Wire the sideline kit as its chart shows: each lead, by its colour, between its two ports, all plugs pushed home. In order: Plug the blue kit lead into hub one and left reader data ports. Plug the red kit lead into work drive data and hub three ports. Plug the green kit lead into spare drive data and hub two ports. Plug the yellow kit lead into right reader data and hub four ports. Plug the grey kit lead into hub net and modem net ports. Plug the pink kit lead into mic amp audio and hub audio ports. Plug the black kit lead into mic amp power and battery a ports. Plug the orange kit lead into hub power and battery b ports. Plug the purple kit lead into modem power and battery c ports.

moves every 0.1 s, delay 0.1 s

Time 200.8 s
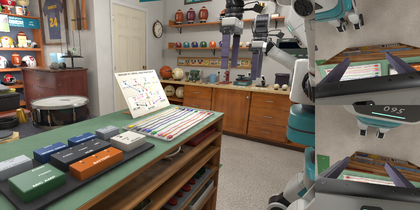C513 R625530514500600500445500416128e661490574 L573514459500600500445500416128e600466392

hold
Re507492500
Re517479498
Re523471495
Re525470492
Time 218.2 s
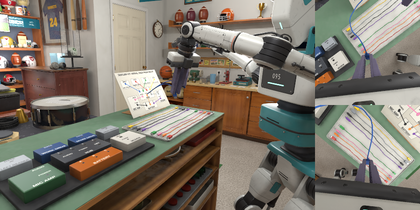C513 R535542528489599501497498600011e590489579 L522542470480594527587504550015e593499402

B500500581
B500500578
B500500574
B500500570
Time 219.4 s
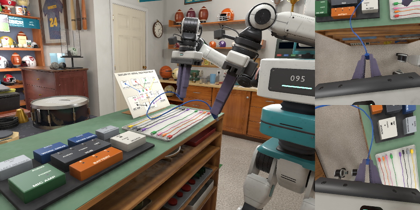C513 R526542454489599495445498584011e548489530 L546542397469594513548504587015e638499377

R500500501 L500500501 B500500509
B503500504
B513500505
L499500500 B528501511
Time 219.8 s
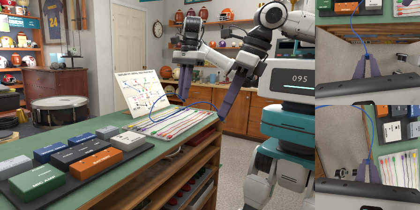C513 R527542449490599494442498582011e546489526 L548542393469594511545504589015e641499376

B542501518
B552501523
B558501525
B560501526
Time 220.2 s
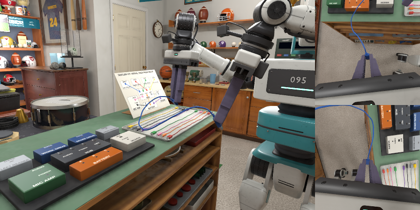C513 R517542431490599494438499579011e532489508 L541542376468594510541504591015e634499363

B557501525
L501500499 B551501522
B542501518
L501499502 B529501513
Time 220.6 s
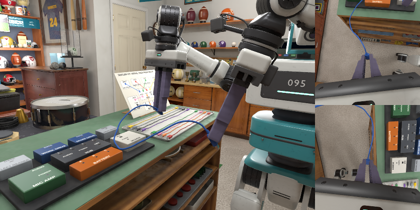C513 R502543399491599494432498573011e510489475 L531542346468594508533504594015e624499340

B515500507
hold
hold
hold
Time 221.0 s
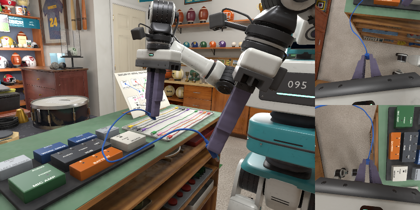C513 R499542392491599493431498572011e507489471 L529542340467594507532504595015e623499337

hold
hold
hold
hold
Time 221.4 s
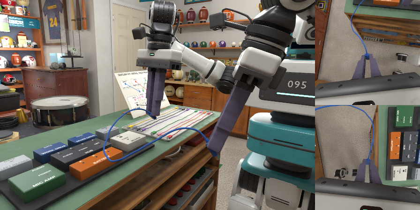C513 R500542392491599493431499572011e507489471 L529542340467594507532504595015e623499337

hold
B501500499
B507500492
B517500479
L498501500 B530499464
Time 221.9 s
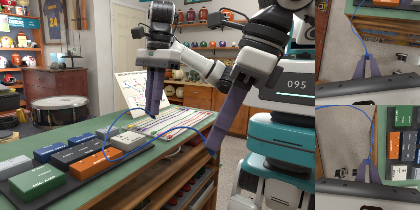C513 R498542393490599493432498573011e507489471 L527542340467594507533504594015e622499336

R498501500 B541498452
R498501501 B550497442
B556497434
L499500501 B559496428
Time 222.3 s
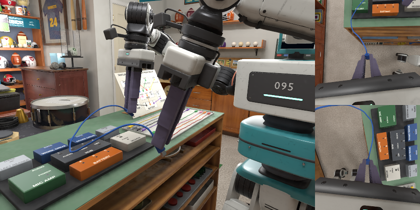C513 R480542400489599495444499583011e502489476 L500542344469594512547504588015e597499326

B561496426
B560496428
B557496432
B551497439
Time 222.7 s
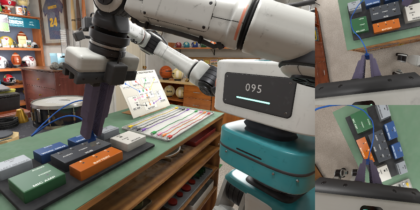C513 R457542415489599497464499593011e495489484 L464542356473594519566504575015e555499317

B543498448
B534499459
L501499499 B523499472
R501499499 B511499487
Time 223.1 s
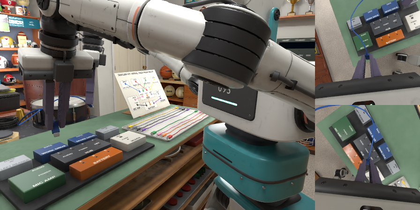C513 R443543428489599499479499598011e491489492 L441542368476594523576504564015e520499317

R501499499 L502499498
hold
hold
hold
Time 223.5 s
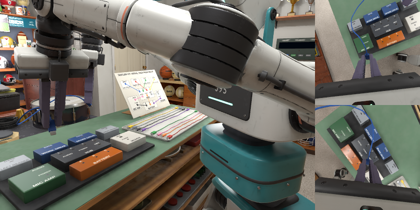C513 R443542429488599499479498598011e490489492 L441542368476594523576504564015e519499316

R496503507500506503500 L494506516504498503500
R493504514499513505500 L489513533509495506500
R490506519499517507500 L485518546512493509500
R488508522499519508500 L482519552513492511500
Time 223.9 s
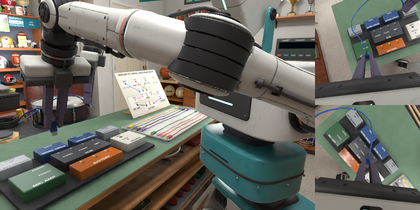C513 R441544433483599500492499600011e492490494 L437546378469590529573503568015e518501316

R488508523500520509500 L481520554514492512500
R489507523501520509500 L481521553514492512500
R488507523502521509500 L482523550513493512500
R488507523503521509500 L484525544512494512500
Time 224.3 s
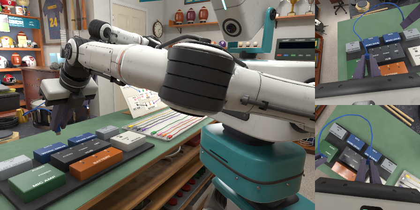C513 R435547442471595507522500598011e495494500 L428555400450577540564501577015e515509319

R488508523504520508500 L487530531510495511500
R488507522504520508500e497505500 L491535519508497510500
R490507520504518507500 L494535510506499508500
R492505516503515506500 L495530505505500505500
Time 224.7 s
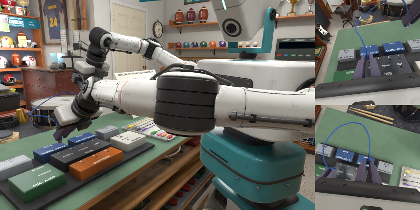C513 R430550452464591521550500586011e494496501 L423569412437562546559500581015e513518323

R495502509502508503500 L498517501503500503500
R499500503501503501500 L499506499
hold
hold
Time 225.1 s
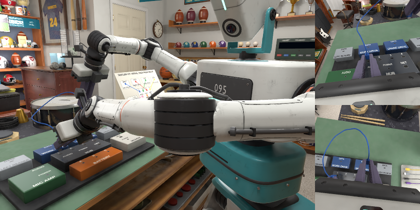C513 R428551455463589528560500580011e493496500 L422575413435558548559500581015e512524322

hold
hold
hold
hold
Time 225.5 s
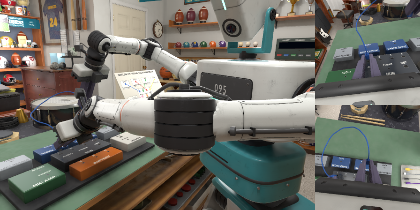C513 R428551455463589527560500580011e493496500 L422575413435558548559500580015e512524322

L501502500
L502504500499501500500
L501506500
L500506500
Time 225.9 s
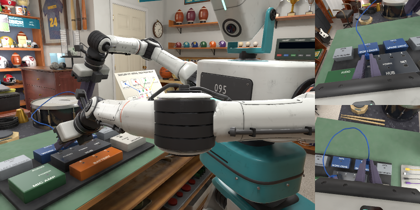C513 R428551455463589527560500580011e493496500 L423576413435559548560501580015e512524322

L500506500
L500505500
L500506500
L500507500
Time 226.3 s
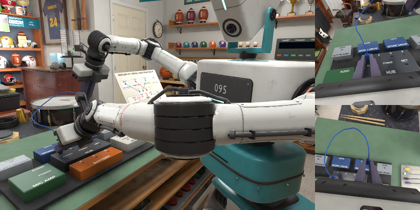C513 R428551455463589527560500580011e493496500 L423578413435558549560500580015e512526322

R499501500 L500508500
L500510500
L500512500
L500513500
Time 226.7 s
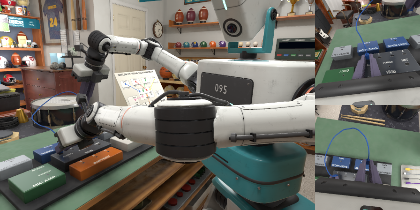C513 R428551455463589527560500580011e493496500 L423579413434557549560501580015e512527322

L500513500
hold
hold
L500505500
L500501500499500498515
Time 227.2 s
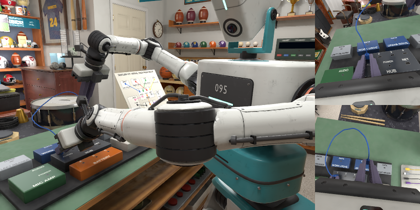C513 R428551455463589527560500580011e493496500 L423580413434557549560501580015e512528322

L500500500499500498511
hold
hold
L501499499
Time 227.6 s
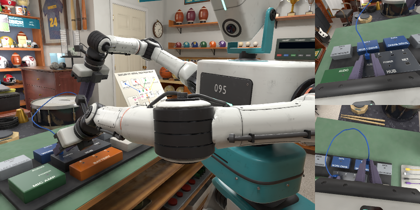C513 R428551455463589527560500580011e493496500 L423580413435559549560500580030e512527322

L506493495
L511484491e503485486
L515473489
L516466486
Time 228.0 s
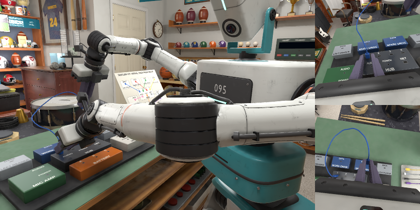C513 R428551455463589527560500580011e493496500 L425576411435559548560500580026e513524319

L517464480498501497500
R499500497 L517465472495503494500
R490502484502500502500 L519473462492505491500
R479505469504500505500 L522481453490506489500
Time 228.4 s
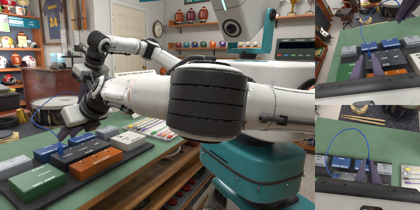C513 R427551454463589528560500580011e492495497 L434560401439564547562501579026e519510307

R470507455505500507500 L522486447489507487500
R465507449505500508500e471487443 L523489445488508486500
R463507446505499508500e473492437 L523489446488508486500
R464508446505499508500e477500435 L524488446487508487500
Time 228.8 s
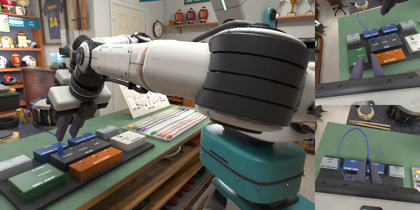C513 R415554434455582535560499580011e480490473 L444554378457581540569501572026e526505297

R464508446506499509500e481507433 L523488445487508487500
R464507446506499509500 L523488445486508487500
R465509449505499509500 L523489445486508488500
R468514456505499509500 L523489445485508489500
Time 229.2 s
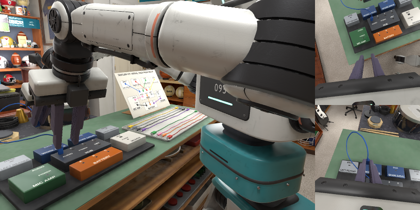C513 R400558411446573541560499580011e474496443 L454549355477594527577500563026e530500294

R475523471506499509500 L523489444485507489500
R482531486506499509500e495533473 L523489446485507489500
R488534497505499508500e495529487 L520490452486507491500
R493531503504500506500e495526494 L516492461488506493500
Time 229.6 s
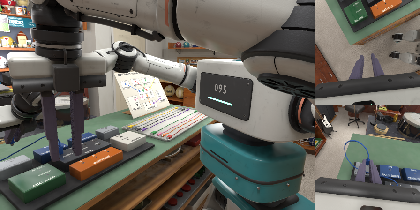C513 R391569399437562547559500580011e472509429 L465544332494599509584500555026e534495293

R497518502 L510495476493503495500
R500506501501500501500
R500500500
L500500500499500500500
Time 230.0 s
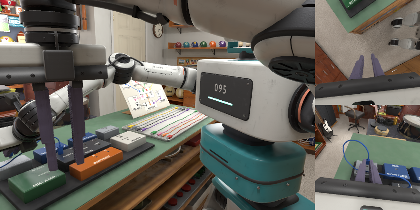C513 R390576400434558548559500581011e472513428 L468542323500600501586500551026e534494293

hold
hold
R501502501
R501504501
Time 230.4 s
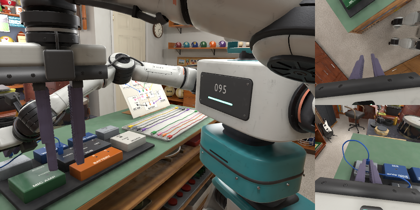C513 R389576400435558548559500580011e472513428 L468542323500600500586500551026e534494293

R500506501
R500506500
R500506500
R500505500
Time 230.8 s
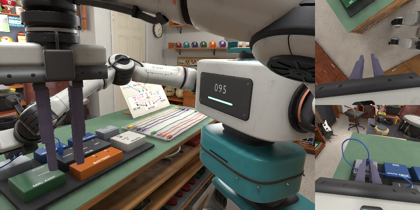C513 R390578400435558548559500580011e472514428 L468542323500600500586500551026e534494293

R500505500
R500507500
R500508500
R500510501
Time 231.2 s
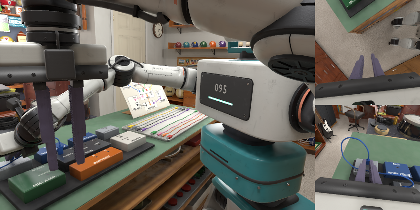C513 R390579400434557549559500580011e472515427 L468542323500600500586500551026e534494293

R500512501
R500513501
hold
hold
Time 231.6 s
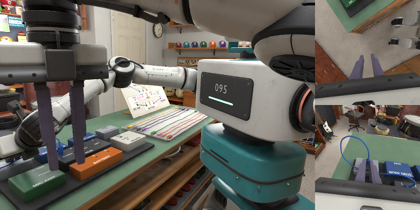C513 R390580400433557549559500580011e472516427 L468542323500600500586500551026e534494293

R500505501 L499501501499500499493
R500501501499500498514 L500501502498500499500
R500501501499500498513 L501500502498500499500
R501499501 L503499502497500498500
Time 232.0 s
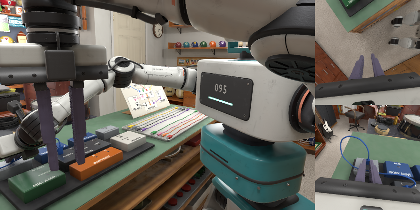C513 R390580400434557548559500581011e472516427 L468542324501600498586500551019e534494294

R506493497 L503500503497500498500
R512484492 L502500503497499498500
R515472488 L503500502497499498500e499493507
R516465487 L503500502497500499500
